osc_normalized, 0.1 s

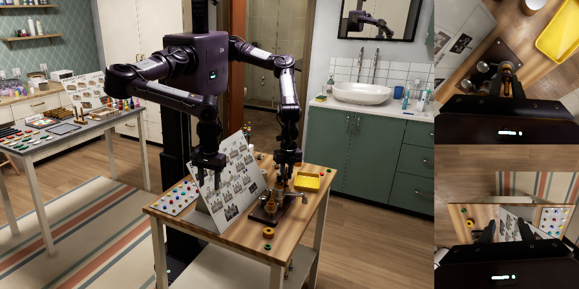R 337 -395 222, -1 0 -100, -99 -10 1, 49. L 491 -25 122, 0 0 -100, 75 66 0, 21. Base. Camera 888 -1249 814, -48 79 -40, 86 52 -1

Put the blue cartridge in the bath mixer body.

[0.123, 0.070, -0.087, -0.004, 0.004, 0.116, 0.00, -0.001, -0.005, -0.011, 0.000, 0.000, 0.000, 0.71, 0.000, 0.000, 0.000]
